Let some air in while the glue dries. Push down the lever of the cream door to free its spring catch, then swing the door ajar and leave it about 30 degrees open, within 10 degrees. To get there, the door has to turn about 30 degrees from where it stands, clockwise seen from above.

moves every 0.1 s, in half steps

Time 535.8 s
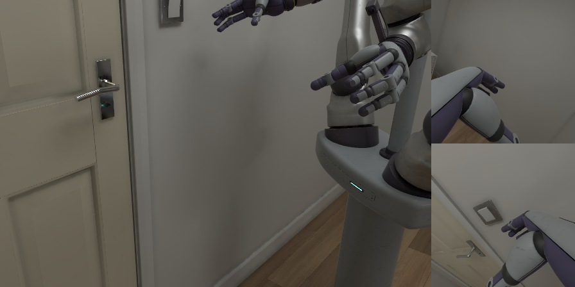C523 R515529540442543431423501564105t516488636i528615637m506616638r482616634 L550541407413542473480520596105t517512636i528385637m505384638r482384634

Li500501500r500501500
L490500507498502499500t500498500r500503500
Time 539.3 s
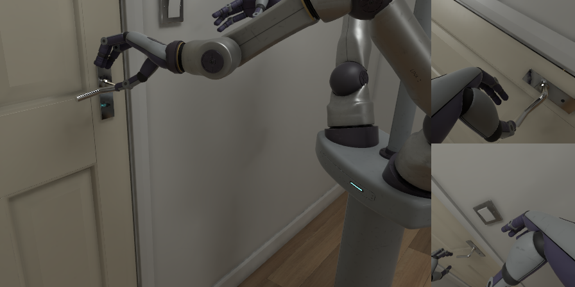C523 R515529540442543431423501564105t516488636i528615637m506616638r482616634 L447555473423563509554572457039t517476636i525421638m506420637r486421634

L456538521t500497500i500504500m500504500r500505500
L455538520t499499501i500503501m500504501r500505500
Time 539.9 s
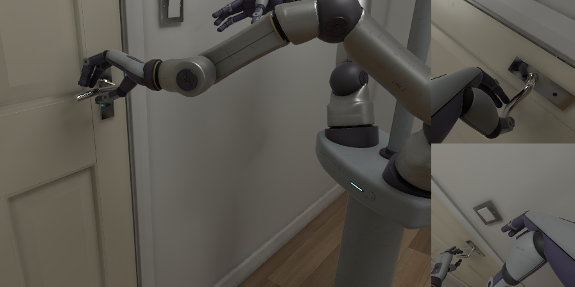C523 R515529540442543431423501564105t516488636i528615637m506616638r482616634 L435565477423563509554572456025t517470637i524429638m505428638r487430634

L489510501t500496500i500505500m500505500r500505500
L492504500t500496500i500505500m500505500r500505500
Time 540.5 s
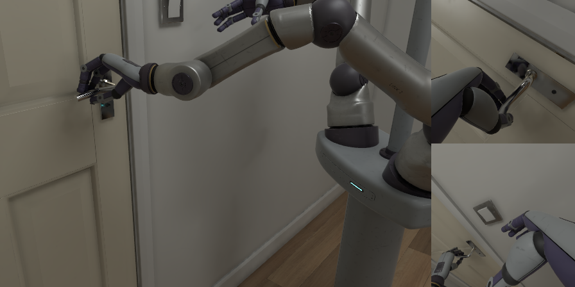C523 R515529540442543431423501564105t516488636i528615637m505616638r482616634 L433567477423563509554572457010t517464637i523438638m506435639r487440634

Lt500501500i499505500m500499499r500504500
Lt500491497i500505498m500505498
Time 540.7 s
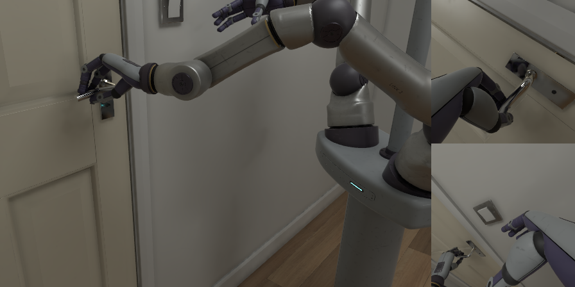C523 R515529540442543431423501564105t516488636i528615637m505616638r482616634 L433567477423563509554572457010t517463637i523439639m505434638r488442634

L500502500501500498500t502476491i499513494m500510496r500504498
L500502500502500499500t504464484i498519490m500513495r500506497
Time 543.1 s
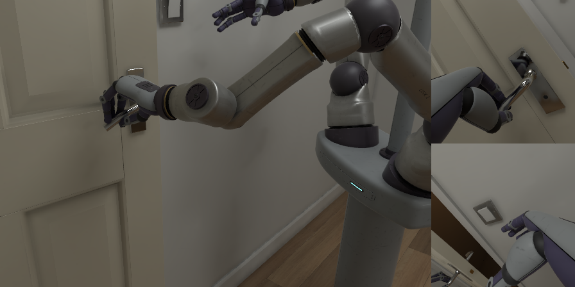C523 R515529540443543431423501564105t516488636i528615637m506616638r482616634 L455573454444573539562568461004t517460636i523442637m505437638r488443633

L550484415484516520500
L545486415487516517500
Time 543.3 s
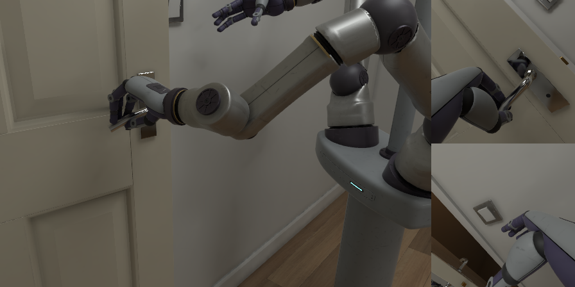C523 R515529540443543431423501564105t516488636i528615637m506616638r482616634 L460571445440571538554570453004t517460636i523442637m505437638r488443633

L542488421489516516500
L537490421492516514500
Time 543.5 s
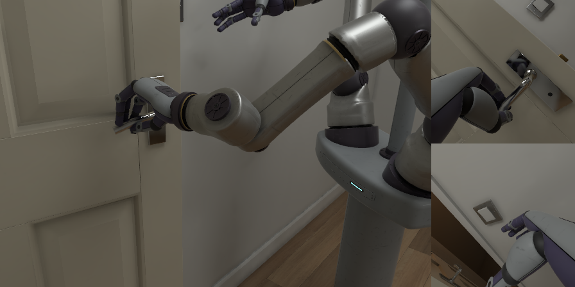C523 R515529540443543431423501564105t516488636i528615637m505616638r482616634 L465570437438569538547571447004t517460636i523442637m505437638r488443633

L535490423493516510500
L532492426495514509500t502465483m500513494
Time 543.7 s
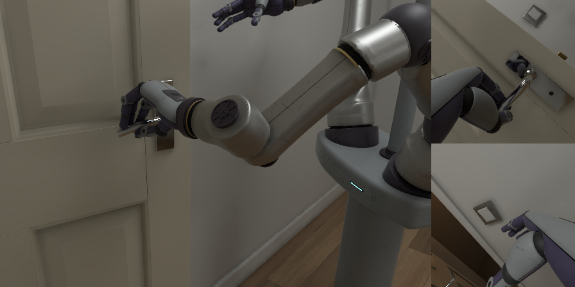C523 R515529540442543431423501564105t516488636i528615637m505616638r482616634 L469569429437567540540572443004t518460636i523442637m505437638r488443633

L526494433496512507500
L522496440496512505500
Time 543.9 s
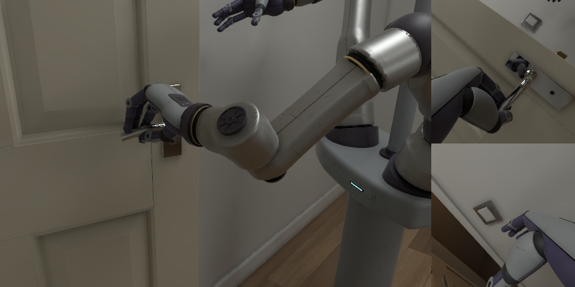C523 R515529540442543431423501564105t516488636i528615637m505616638r482616634 L472568422437566542535572440004t517461636i523443637m505438638r488443633

L518496447499510504500
L514496452499508504500
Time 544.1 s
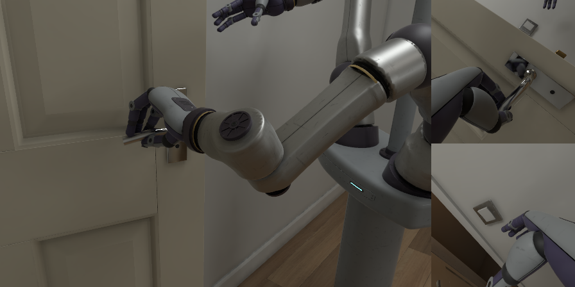C523 R515529540442543431423501564105t516488636i528615637m506616638r482616634 L474568416438565544532572438004t517460636i523443637m506438638r488443633

L512496460499508504500
L510498467499506502500
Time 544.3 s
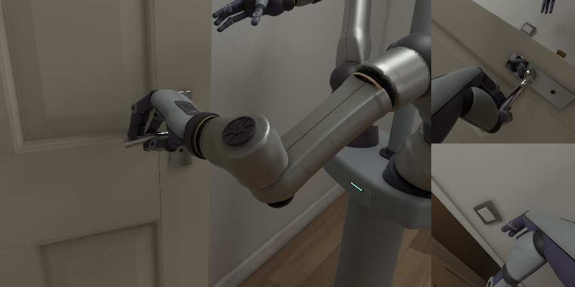C523 R515529540442543431423501564105t516488636i528615637m505616638r482616634 L476567412438565545529572437004t517461636i523443637m505438638r488443633

L505498474499504502500
L503498482499504502500
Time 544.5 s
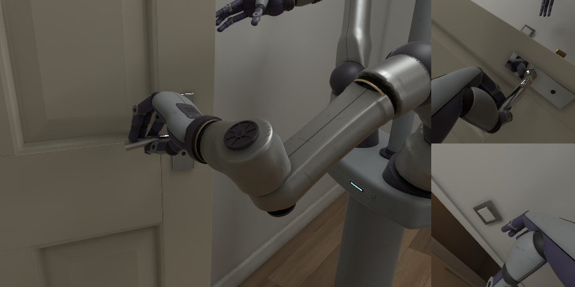C523 R515529540442543431423501564105t516488636i528615637m506616638r482616634 L477567409439564546527572436004t517461636i523443637m505438638r488443633

L501498488
L500498494
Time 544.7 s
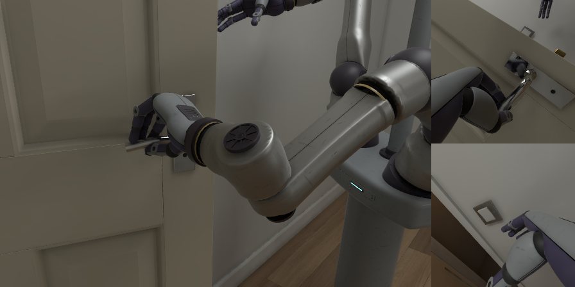C523 R515529540442543431423501564105t516488636i528615637m506616638r482616634 L477567407439564547526572436004t517461636i523443637m505438638r488444633

L499498496499500502500
hold
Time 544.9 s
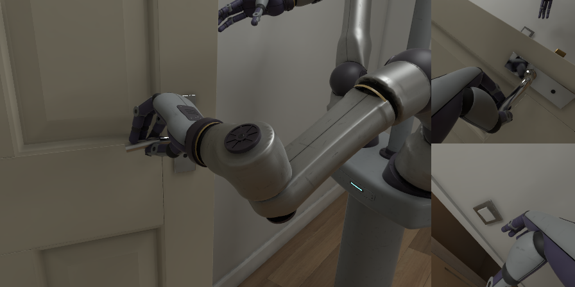C523 R515529540442543431423501564105t516488636i528615637m505616638r482616634 L477567407439564547526572435004t517461636i523443637m505438638r488444633

L498498499
hold
Lt501466485i499516492r500504498
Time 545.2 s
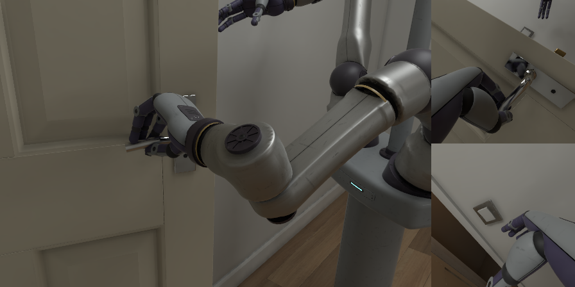C523 R515529540442543431423501564105t516488636i528615637m505616638r482616634 L477567407438564547525572435004t517461636i523443637m506438638r488444633

Lt500483494i499508497m500506497r500502499
L498498499t501500500i500499500m500499500r500499500
L500498500t500501500
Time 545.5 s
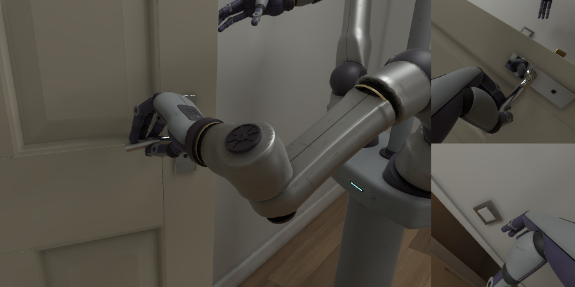C523 R515529540442543431423501564105t516488636i528615637m505616638r482616634 L477567407438564547525572435007t518462637i523441638m505436638r488443633

L501498498t500501500i500499500m500498500r500498500
L501496498t500501500i500499500m500498500r500498500
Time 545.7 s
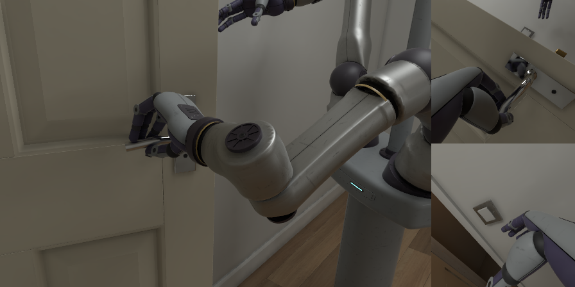C523 R515529540442543431423501564105t516488636i528615637m506616638r482616634 L477567407438564547526572435009t518464637i523440638m506435638r488442633

L503496497t500502500i500497500m500497500r500496500
L510490493t499508500i501487500m500492500r499488500
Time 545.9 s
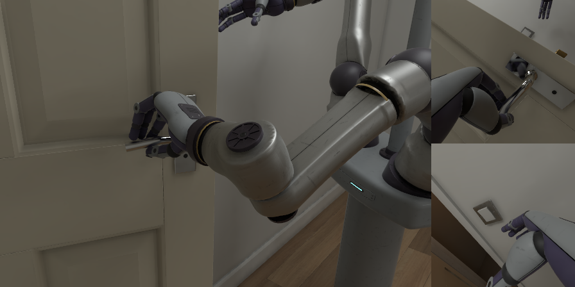C523 R515529540442543431423501564105t516488636i528615637m506616638r482616634 L478566406438564547526572435013t518465637i523438638m505433638r487439633

L518484489t499514499i502483500m500487500r498482500
L528474483t499517500i502481500m500485500r498480501
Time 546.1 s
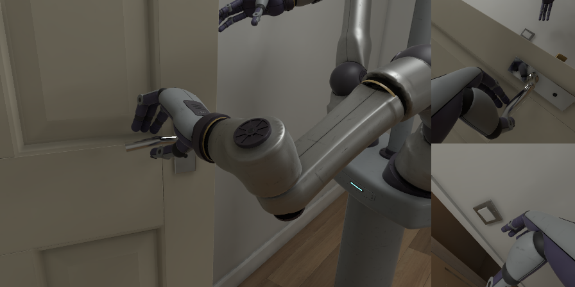C523 R515529540442543431423501564105t516488636i528615637m506616638r482616634 L480564405438564546526572435033t517474636i525425638m506424638r486426633

L540468478t500514500i501484500m500485500r499488501
L555462476t500508500m500491500r499489500
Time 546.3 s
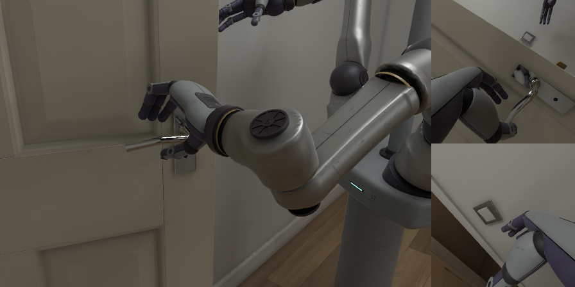C523 R515529540442543431423501564105t516488636i528615637m505616638r482616634 L485560402438563546526572436052t517483637i526415638m505415638r485418634

L567460476t500503500
L580462477
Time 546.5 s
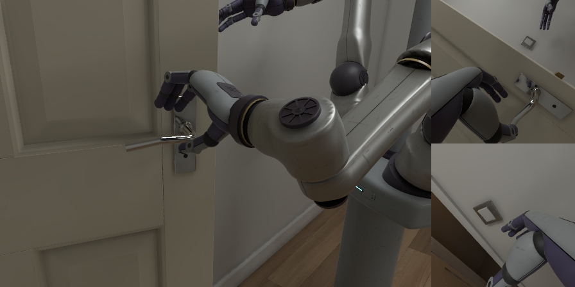C523 R515529540442543431423501564105t516488636i528615637m505616638r482616634 L493556400438563546526572436056t517485637i526413638m506413638r485413634

L584468483
L580474490
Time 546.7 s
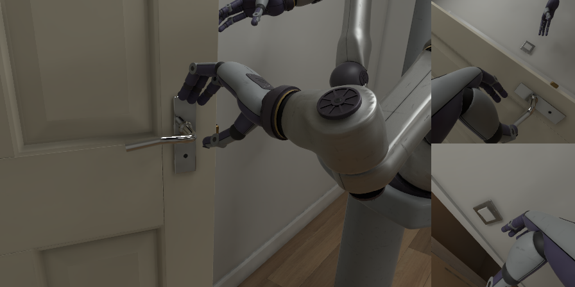C523 R515529540443543431423501564105t516488636i528615637m505616638r482616634 L502552398438563546526572436056t517485637i526413638m505413638r485412634

L568482495
L555490497
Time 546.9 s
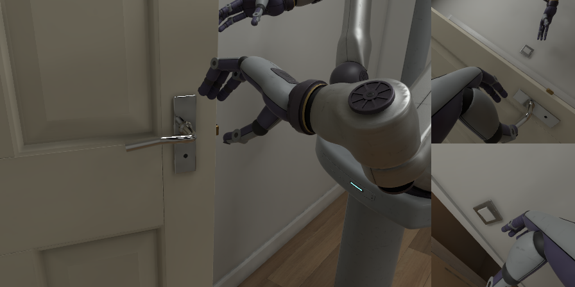C523 R515529540442543431423501564105t516488636i528615637m505616638r482616634 L509551397438563546526572436056t517485637i526413638m506413638r485412634

L540494499
L525496499
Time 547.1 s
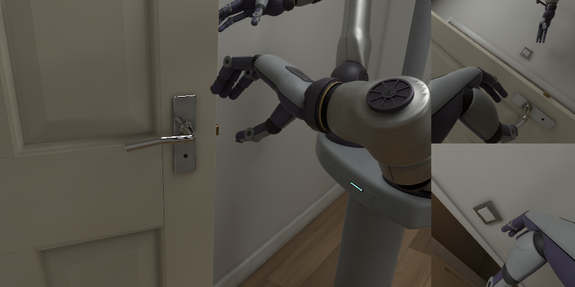C523 R515529540442543431423501564105t516488636i528615637m505616638r482616634 L513550397438563546526572436056t517485637i526413638m505413638r485412634

hold
hold
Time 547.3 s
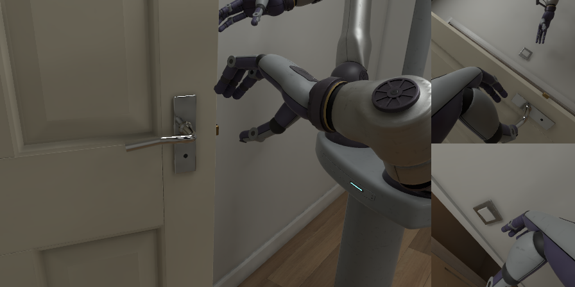C523 R515529540442543431423501564105t516488636i528615637m505616638r482616634 L514550397438563547526572436056t517485637i526413638m506413638r485412634

hold
hold
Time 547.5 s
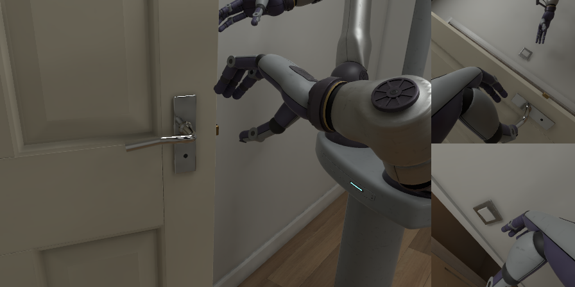C523 R515529540442543431423501564105t516488636i528615637m505616638r482616634 L514550397438563547526572436056t517485637i526413638m506413638r485412634

hold
hold
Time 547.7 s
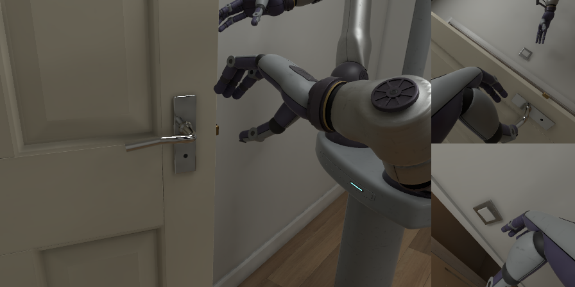C523 R515529540442543431423501564105t516488636i528615637m505616638r482616634 L514550397438563547526572436056t517485637i526413638m505413638r485412634

hold
hold
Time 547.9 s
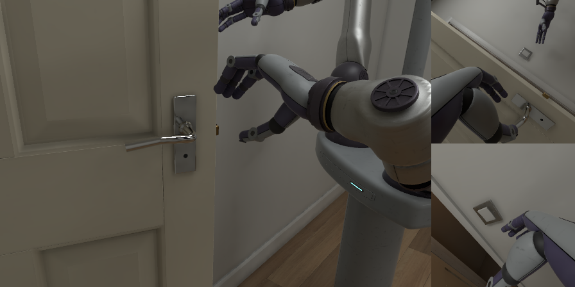C523 R515529540442543431423501564105t516488636i528615637m505616638r482616634 L514550397438563547526572436056t517485637i526413638m506413638r485412634

done
